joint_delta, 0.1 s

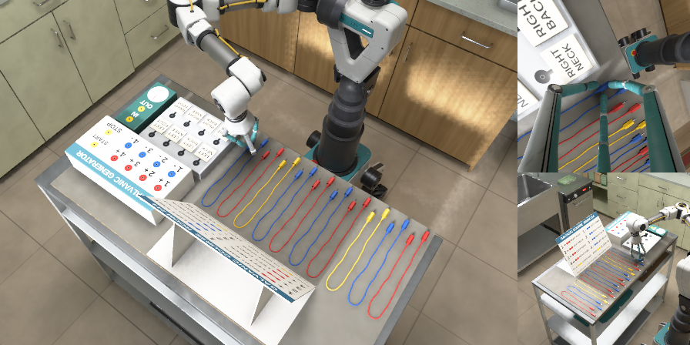R joints 99 36 -90 116 107 -95 -46, 467 -80 28, -26 -3 -97, -58 81 13, 22, tips 0 -17 199, 15 9 199, -15 9 200. Torso joints 276. Base. Camera 1078 501 1157, -41 -36 -84, -67 74 1

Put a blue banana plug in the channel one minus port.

R502502502506502498504501t500500500i500501500m500500500 B500500500
